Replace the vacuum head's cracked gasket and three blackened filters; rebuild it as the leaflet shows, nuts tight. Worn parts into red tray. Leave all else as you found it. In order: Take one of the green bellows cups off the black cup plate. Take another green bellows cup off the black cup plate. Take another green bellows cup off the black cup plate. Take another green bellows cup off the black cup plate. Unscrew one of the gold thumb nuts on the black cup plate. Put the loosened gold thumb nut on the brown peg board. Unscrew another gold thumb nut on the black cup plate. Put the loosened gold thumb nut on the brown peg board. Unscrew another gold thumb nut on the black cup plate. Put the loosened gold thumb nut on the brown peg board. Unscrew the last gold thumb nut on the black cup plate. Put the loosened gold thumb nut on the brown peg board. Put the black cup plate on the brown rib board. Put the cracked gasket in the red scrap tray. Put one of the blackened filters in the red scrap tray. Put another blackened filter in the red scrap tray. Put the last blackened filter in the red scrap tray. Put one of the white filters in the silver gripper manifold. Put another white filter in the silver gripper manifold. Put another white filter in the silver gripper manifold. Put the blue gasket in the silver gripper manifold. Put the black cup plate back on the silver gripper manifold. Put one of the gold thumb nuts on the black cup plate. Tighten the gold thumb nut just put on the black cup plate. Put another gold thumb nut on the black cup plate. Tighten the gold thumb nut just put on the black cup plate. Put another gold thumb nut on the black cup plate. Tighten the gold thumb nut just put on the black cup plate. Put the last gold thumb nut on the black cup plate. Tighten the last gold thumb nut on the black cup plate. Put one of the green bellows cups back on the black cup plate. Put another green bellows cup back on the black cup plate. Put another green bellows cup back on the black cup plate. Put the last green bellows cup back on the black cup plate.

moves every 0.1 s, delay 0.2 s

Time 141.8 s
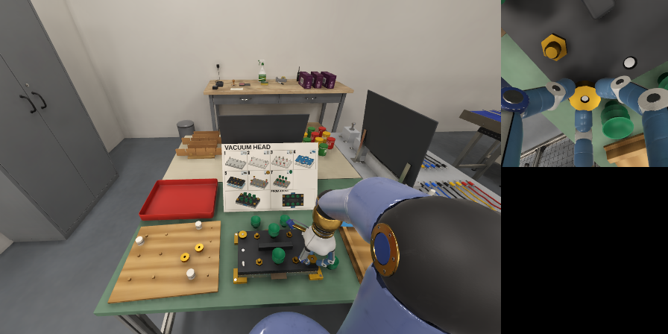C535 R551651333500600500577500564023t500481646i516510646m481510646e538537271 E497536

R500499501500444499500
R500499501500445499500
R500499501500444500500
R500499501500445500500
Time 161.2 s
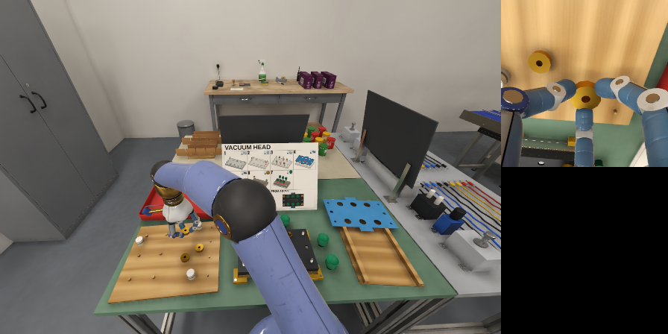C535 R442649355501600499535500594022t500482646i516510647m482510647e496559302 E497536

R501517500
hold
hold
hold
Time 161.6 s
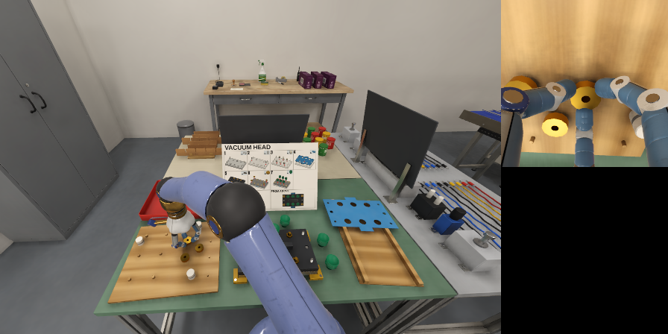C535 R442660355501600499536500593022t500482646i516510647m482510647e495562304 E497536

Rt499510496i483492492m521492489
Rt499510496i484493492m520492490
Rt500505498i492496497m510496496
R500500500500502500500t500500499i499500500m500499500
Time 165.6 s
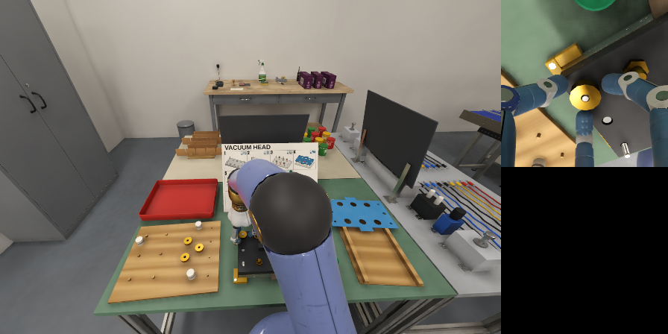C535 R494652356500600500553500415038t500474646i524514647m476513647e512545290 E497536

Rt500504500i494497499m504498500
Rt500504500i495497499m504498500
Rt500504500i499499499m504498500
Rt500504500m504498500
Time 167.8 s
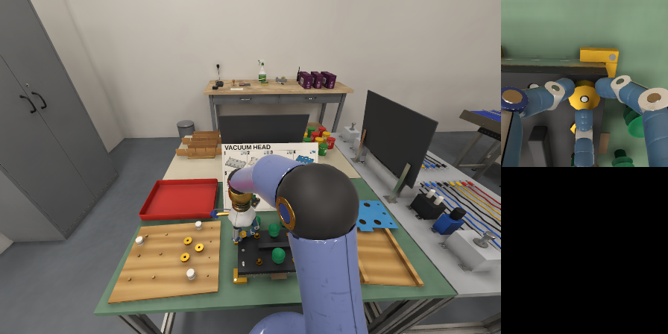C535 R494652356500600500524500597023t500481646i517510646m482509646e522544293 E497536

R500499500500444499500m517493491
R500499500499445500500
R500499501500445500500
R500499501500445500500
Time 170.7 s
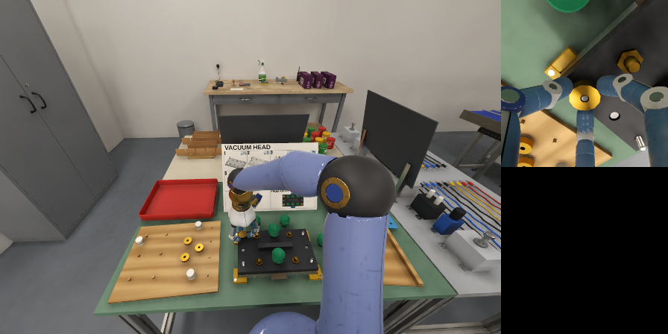C535 R494652356500600500515500401029t500478646i520511647m480512646e536546301 E497536

R500499500500557500500
R500500500500557500500t500499500
R500500500500557500500
R500499499500557500500
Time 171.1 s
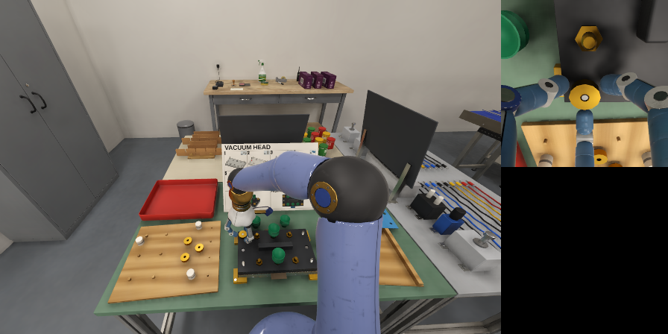C535 R494652356500600500435500424035t500475646i522513647m478513646e532545298 E497536

R500500500500557500500
R500500500500558501500
R500499500500557501500
R500499500500557500500
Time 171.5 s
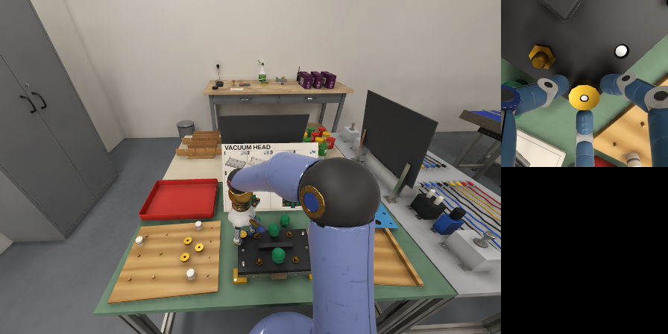C535 R494652356500600500400500500035t500474646i522513647m478513646e528544296 E497536

R500500500500557500500
R500500500500557500500
R500500500500558501500
R500500500500558501500
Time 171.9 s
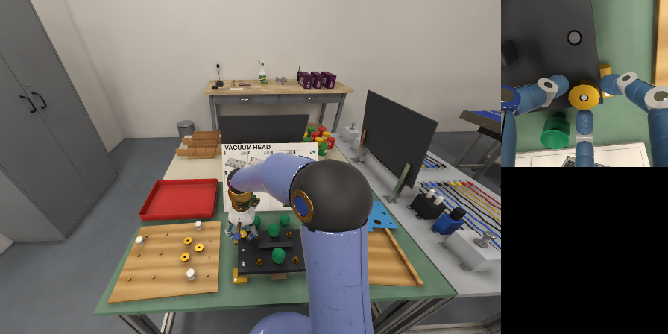C535 R494652356501600500434500575035t500474646i522513647m478513646e525544295 E497536

R500500500500557501500
R500500500500557500500
R500500500500557500500
R500500500500557500500
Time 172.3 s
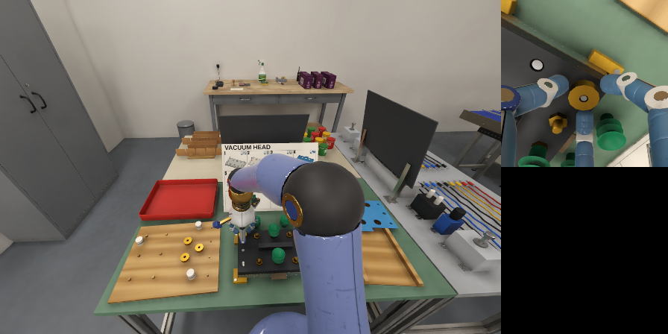C535 R494652356500600500515500599035t500474646i522513647m478513646e522544294 E497536

R500500500500557501500
R500500500500556501500
R501499499500542500500
R500499499500520500500
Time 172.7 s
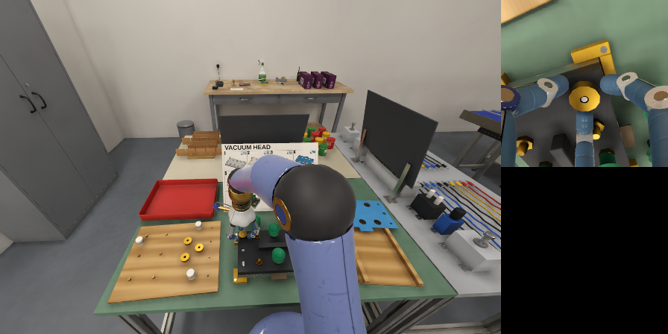C535 R494652356499600500584501554035t500474646i522513647m478513646e519544292 E497536

R500500500
hold
hold
hold
Rt500503500i496498500m503498500
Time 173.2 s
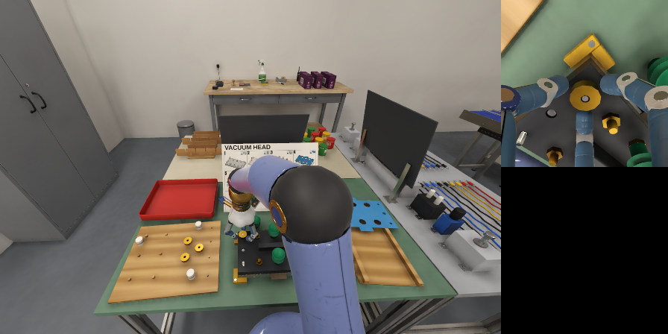C535 R494652356500600500592500538035t500474646i522513647m478513646e519544292 E497536

Rt500505500i495497500m504497500
Ri495497500
Rt500505500i495497499m504497500
Rt500505500i499500499m500500499
Rt500502500
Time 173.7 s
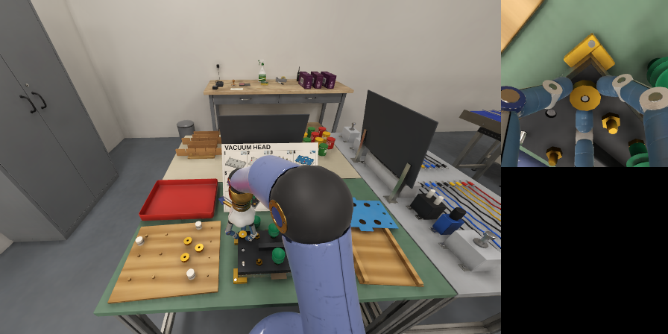C535 R494652356500600500592500538027t500479647i519511647m481511647e519544292 E497536

Rt500504498i492495497m508496497
Rt500508496i485491493m515492494
R501500500500494500500t500512494i481489490m519489491
R500499500500473500500m517490491
R500499500500452499500
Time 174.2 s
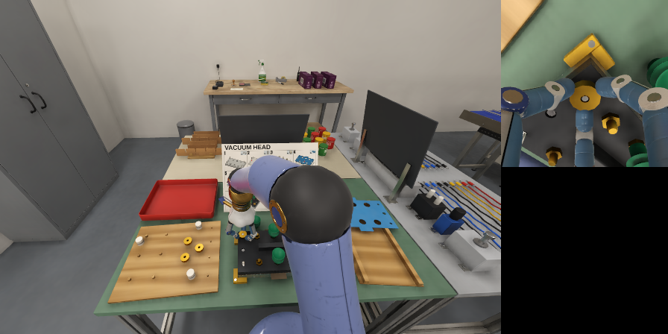C535 R494652356500600500591500541023t500481646i517510647m482510646e519544292 E497536

R500499500500443499500
R500499500500441500500i484489491
R500499500500442500500
R500499500500442500500
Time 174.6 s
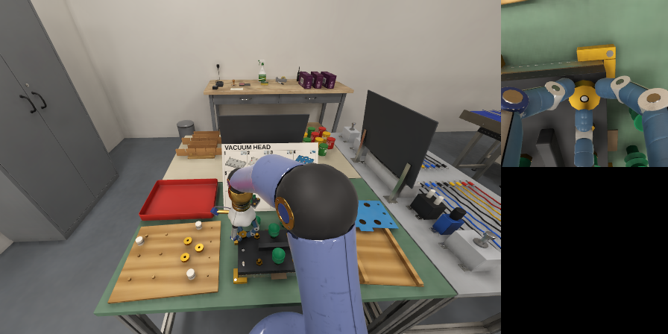C535 R494652356500600500535500594023t500481646i516510646m482510646e521544293 E497536

R500499500500442500500
R500499500500442500500
R500499500500441499500
R500499500500441499500
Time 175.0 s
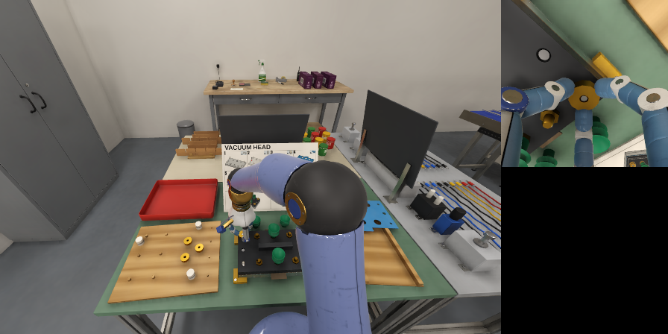C535 R494652356500600500450500587023t500481646i517510646m482509646e525544295 E497536

R500499500500442500500
R500499500500442500500t500513494i485489492m517492492
R500499500500442500500
R500499501500441500500
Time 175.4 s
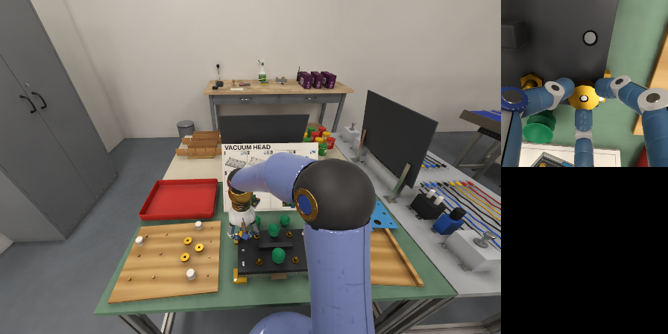C535 R494652356500600500401500516023t500481646i517510646m482509646e528544296 E497536

R500499500500441499500
R500499500500442499500
R500499500500442500500
R500499500500442500500
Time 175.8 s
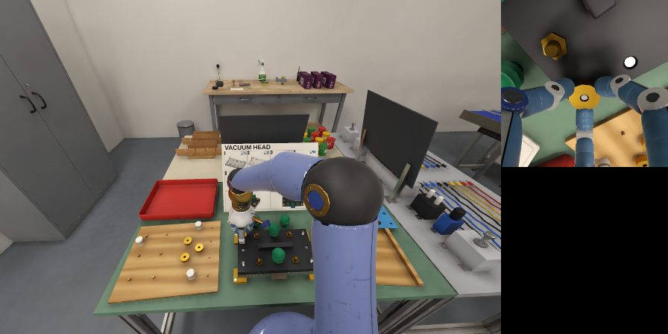C535 R494651356500600500425500434023t500481646i518509647m483510646e531545298 E497536

R500500500500442500500
R500500500500442500500
R500499500500442500500i483490491m515491492
R500499500500447500500
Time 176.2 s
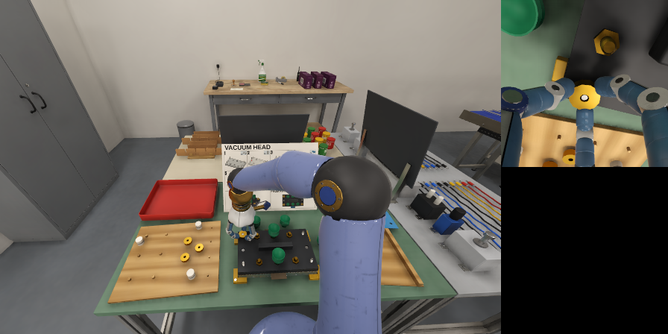C535 R494651356500600500504500400023t500481646i518509647m483510646e536546300 E497536

R500500500500468500500
R500500500500489500500
hold
hold
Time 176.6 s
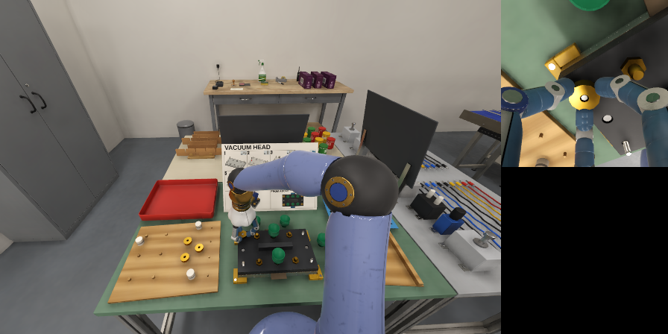C535 R494651356500600500551500414023t500481646i517510647m483510646e539547302 E497536

R500499500500502500500t500509496i488492494m511493495
R500499500500504500500t500503499i497498499m503498499
R500500500500508500500t500499500i500501500m499500500
R500500500501516500500t500499500i501501500m499500500
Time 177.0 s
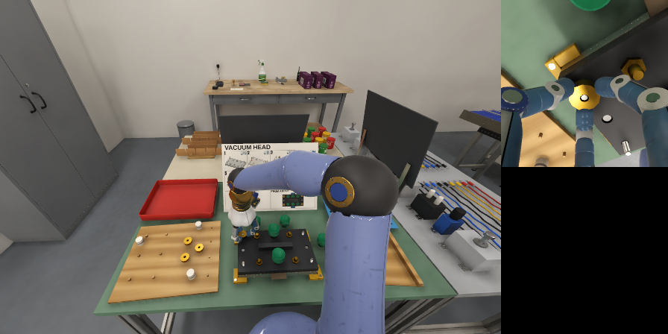C535 R494651356500600500549500413024t500480646i518509647m483510647e539547302 E497536

R500500500501533500500t500498500i501501500m498500500
R500500500500548500500t500498500i502501500m498501500
R500499500500556501500t500496499i504503499m496502499
R500499500500557501500t500496499
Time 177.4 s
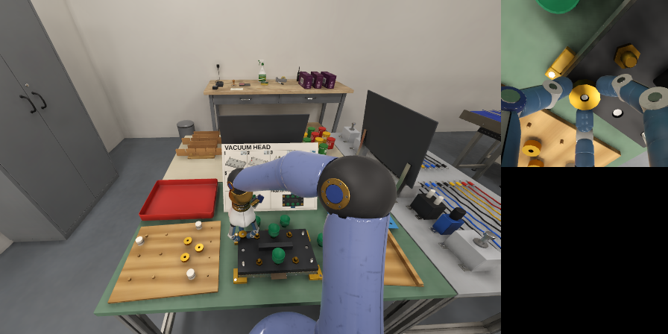C535 R494651356500600500505500400029t500478647i520511647m481511647e536546300 E497536

R500500500500556500500t500497500m498501500
R500500500500557500500
R500500500500557500500
R500499500500556500500
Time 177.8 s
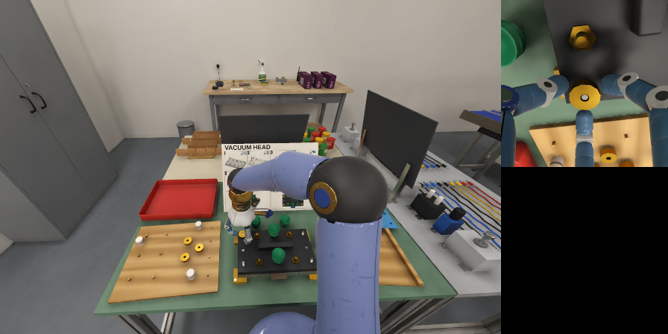C535 R494651356500600500427500431036t500474646i523513646m478513647e532545298 E497536

R500499500500556501500
R500500499500558501500
R501500500500558500500
R500500500500556500500
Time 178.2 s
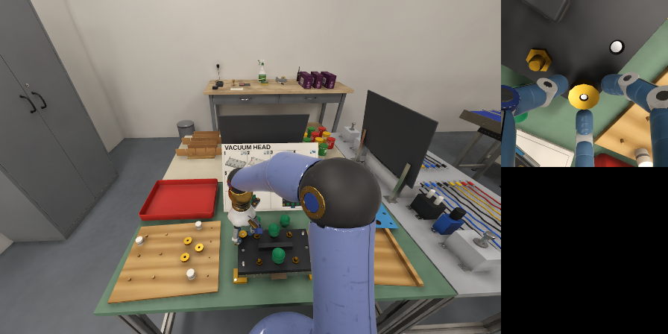C535 R494651356500600500401500511036t500474647i523513646m478513647e528544296 E497536

R500500500500557501500
R500500500500557501500
R500500500500557500500
R500499500500557500500
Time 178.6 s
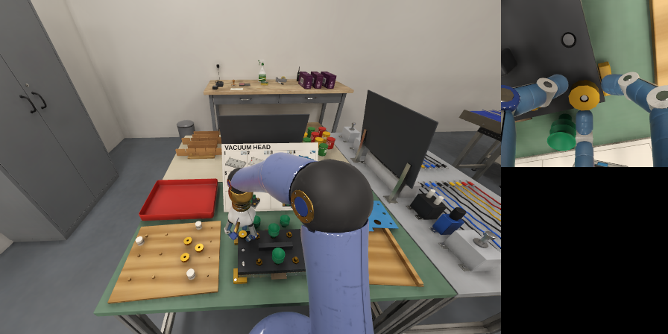C535 R494651356500600500442500582036t500474647i523513646m478513647e525544295 E497536

R500499500500556501500
R501500500500557501500
R500500499500557500500
R500500499500557500500
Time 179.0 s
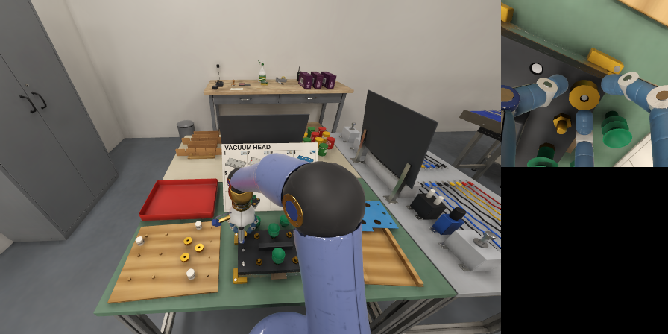C535 R494651356500600500524500597036t500474647i523513646m478513647e522544293 E497536

R500500500500557500500
R500500500500553500500
R500500500500533500500
R500500500500511500500
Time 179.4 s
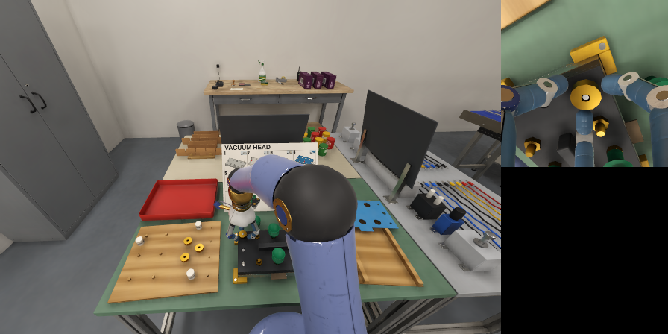C535 R494651356500600500588500547036t500474647i523513646m478513647e519544292 E497536

R501500500500502500500
hold
R500499500t500503500i498499500m503499500
Rt500505500i496498500m505497500
Rt500505500
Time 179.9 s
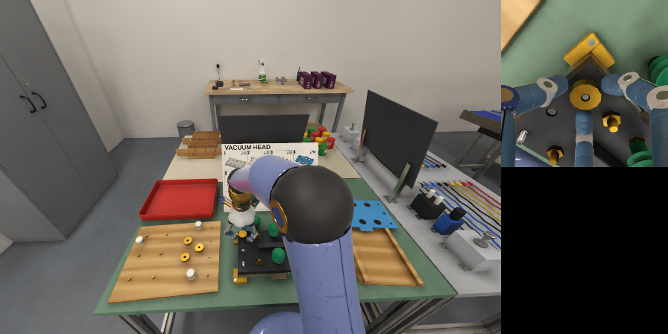C535 R494651356500600500593500537036t500474647i523513646m478513647e519544292 E497536

Rt500505500i496498500m505497500
Rt500505500i496498500m501500500
Rt500505500i496498500
Rt500503499i497498499m506497498
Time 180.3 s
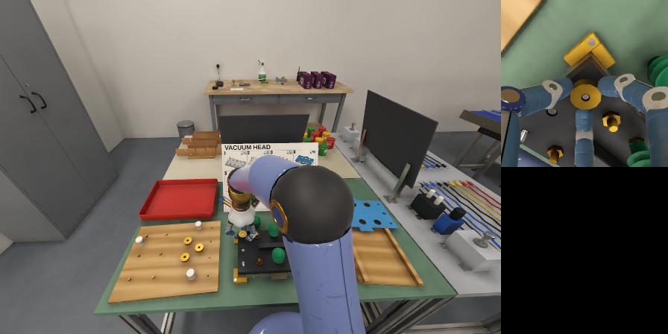C535 R494651356500600500593500537027t500480647i519511647m482511647e519544292 E497536

Rt500507496i491494495m512493494
R501500500500496500500t500508496i489493494m515491493
R500500500500475500500t500508496m513492493
R500500500500453500500
R500500500500443500500t500509496m514494494
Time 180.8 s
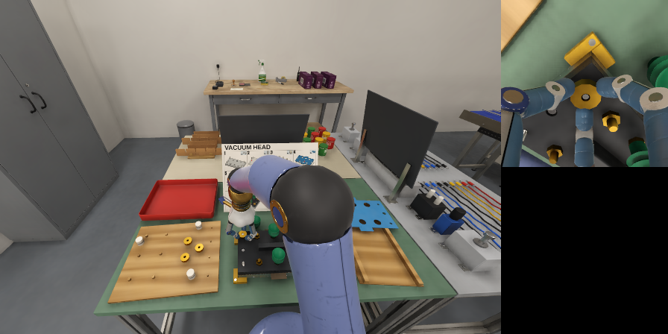C535 R494651356500600500590500544023t500481646i518511646m483509647e519544292 E497536

R500499500500441500500t500510495i487492493m515493492
R500499500500441500500t500511494i486491492m517492491
R499500500500442500500t500512495i485490492m518491491
R499499500500441500500
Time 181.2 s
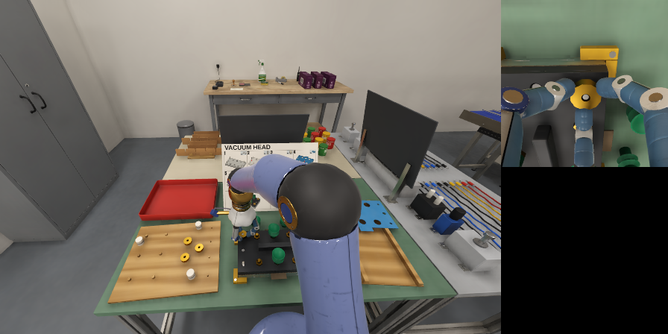C535 R494651356500600500527500596023t500482646i518511646m483509647e523544293 E497536

R499499500500440500500m518492491
R499499500500441499500
R499499499500442499500
R499500499500442500500
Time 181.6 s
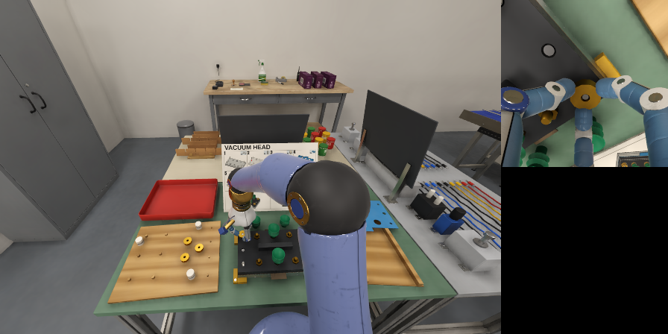C535 R494651356500600500442500582023t500481646i517511646m482509647e525544295 E497536

R500500499499441500500
R500499499499441499500
R500499499500442499500
R500500499500441500500
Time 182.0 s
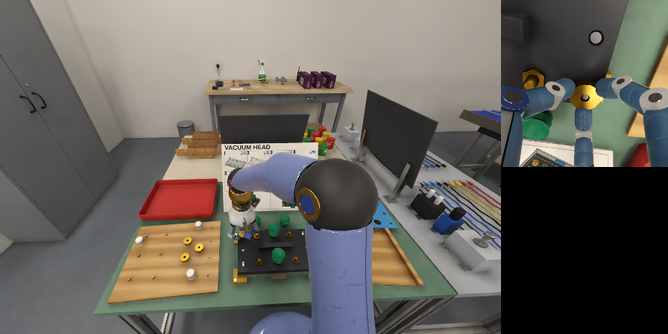C535 R494651356500600500400500507023t500481646i517511646m482509647e529544296 E497536

R500500499500440500500
R500499499500441500500
R500500498500442499500
R501500499500442499500
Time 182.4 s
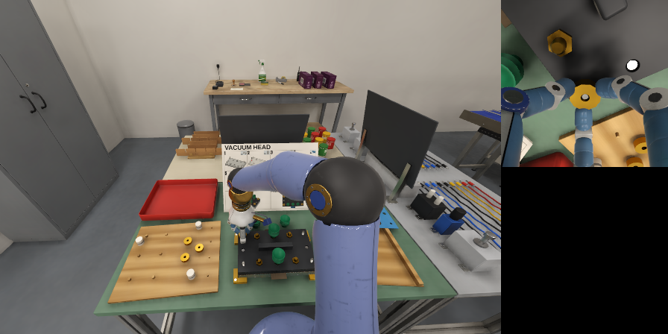C535 R494651356500600501431500427023t500481646i517510646m482509647e533545298 E497536

R501500499499442499500
R501500499499442499500t500513494i486491492m518494491
R501500499500446500500
R501500499500465500500
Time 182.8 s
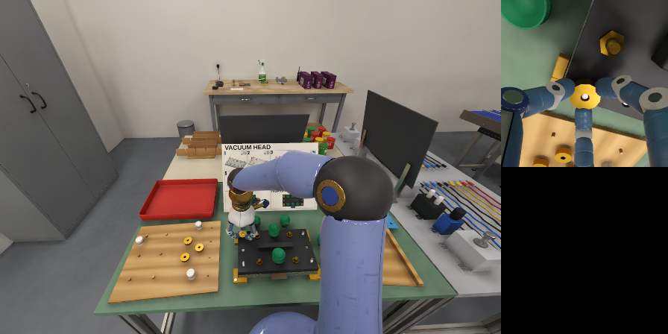C535 R494651356500600500512500401023t500481647i517510646m483509647e537546301 E497536

hold
hold
R502500500500500500500
hold
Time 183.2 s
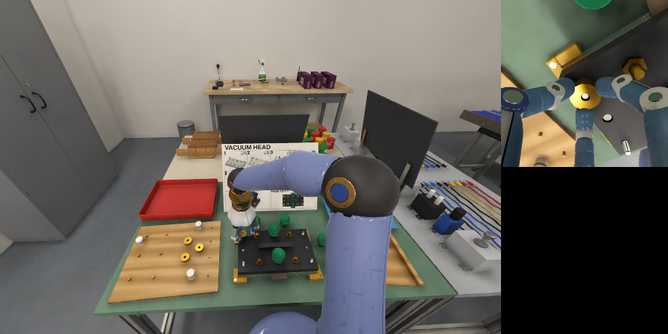C535 R493651356500600500552500414023t500481646i518510646m483510646e539547302 E497536

hold
R500500500500500500500
hold
hold
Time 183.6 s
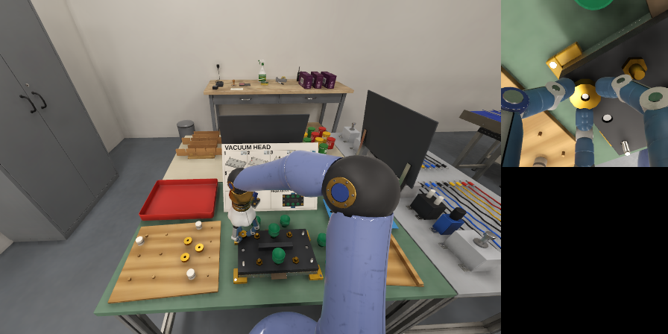C535 R493651356500600501552501415023t500481646i518510646m483510646e539547302 E497536

hold
R502500500500502500500t500511495i487492493m514493493
R502500500500504500500t500504498i494497498m506497498
R502500500499509500500t500499500i500501500m500501500
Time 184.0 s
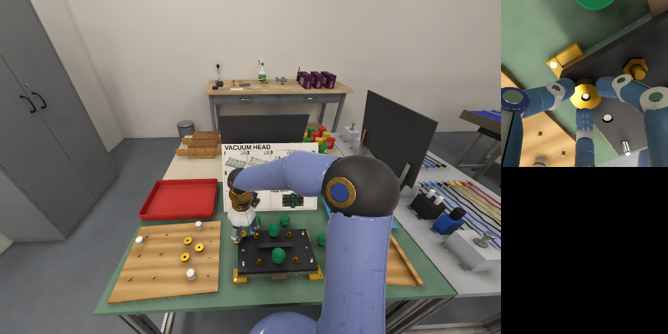C535 R493651356499600501551501414023t500481646i518510646m483510646e539547301 E497536

R502500500499517500500t500499500i501501500m499501500
R501500500500533500500t500499500i502502500m499501500
R501500499500549500500t500499500i502502500m499501500
R500499499500555500500t500497499i504502500m497502499
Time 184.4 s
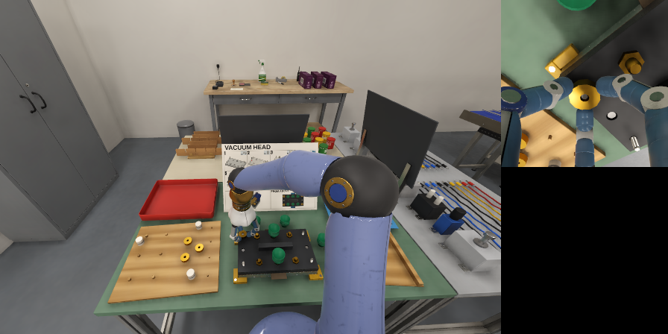C535 R494651356499600500525500403027t500478647i519511646m482511647e537546301 E497536

R499499500500555500500t500497499i502501500
R499499500500557500500i501500500
R500500500500556500500t500498500m498500500
R500500500500557500500i500501500
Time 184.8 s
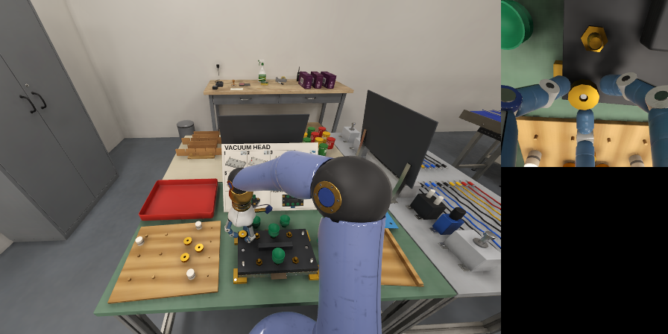C535 R494651356500600500445500416033t500475646i522512646m479513646e533545298 E497536

R500500500500557500500
R500499500500556500500
R500499500500556501500
R500500500500556501500
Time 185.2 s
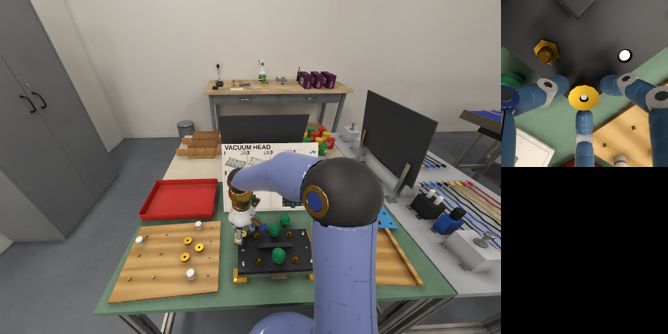C535 R494651356500600500401500487035t500474646i522513646m478512646e529544296 E497536

R500500500500556500500
R499500500500557500500
R500500500500556500500
R500500500500556501500
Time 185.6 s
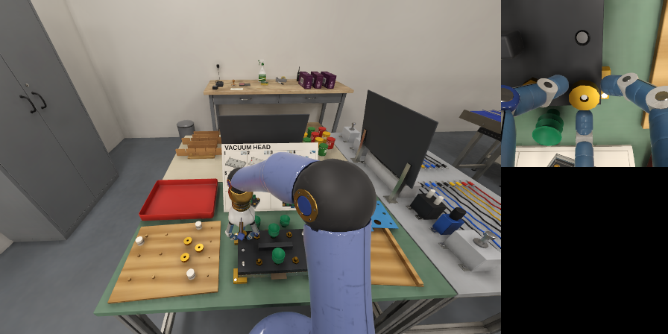C535 R494651356500600500425500566035t500474646i522513646m478512646e526544295 E497536

R500500500500557501500
R500500499500557500500
R500500500500557500500
R500499500500557501500
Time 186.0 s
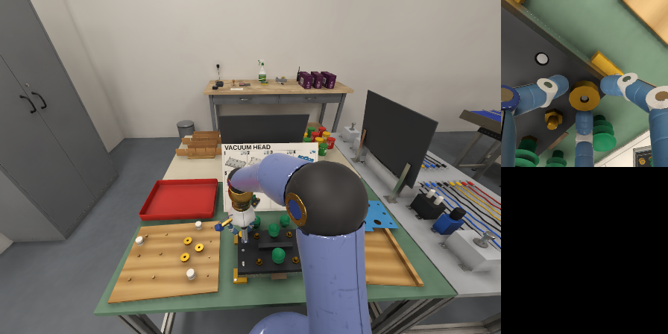C535 R494651356500600500501500600035t500474646i522513646m478512646e523544294 E497536

R500499500500556501500
R500500500500557500500
R500500500500553500500
R500500500500532500500
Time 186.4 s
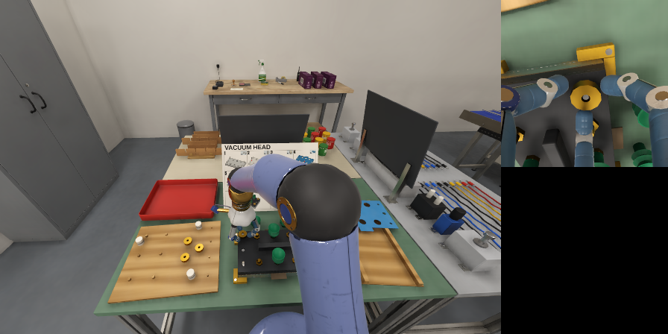C535 R493651356500600500576500565035t500474646i522513646m478512646e520544292 E497536

R500500499500511500500
hold
hold
Rt500502500i499499500m501499500
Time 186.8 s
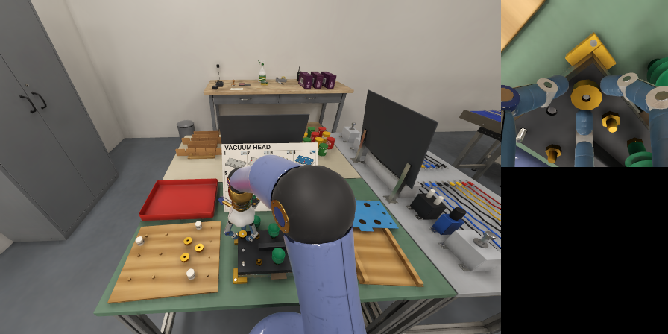C535 R493651355500600500592500540035t500474646i522513646m478512646e519544292 E497536

Rt500504500i497498500m503498500
hold
Rt500504500i497498500m503498500
Rt500504500i496498500m503498500
Rt500504500i501500500m503498500
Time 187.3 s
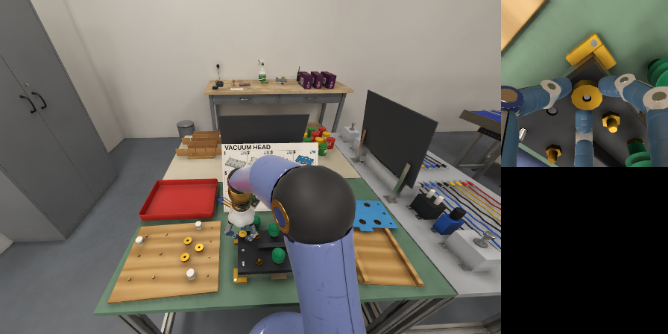C535 R493651355500600500591500541028t500478646i520512646m481511646e519544292 E497536

Rt500504500i501500500m500501500
Rt500501500i497498499m502499499
Rt500505498i490494496m508496497
Rt500508496i486492494m512493494
R500500500500496500500
R500499500500476500500
